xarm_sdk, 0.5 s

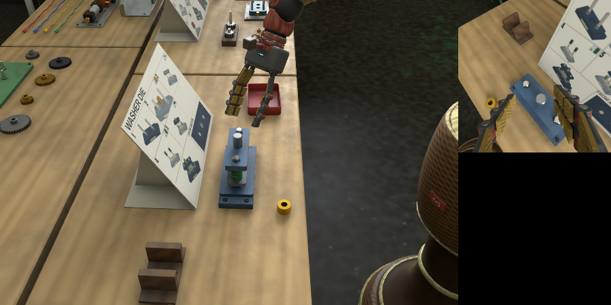R 642 -256 215, 48 27 -84, 48 -88 -1, 66. Camera 955 633 874, -22 -74 -64, -95 31 -3
arm.set_servo_cartesian([641.6, -255.5, 214.5, -179.4, -33.1, 28.3])
arm.set_gripper_position(426)

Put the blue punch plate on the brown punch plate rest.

arm.set_servo_cartesian([658.0, -261.6, 171.7, -179.3, -33.0, 28.2])
arm.set_gripper_position(297)
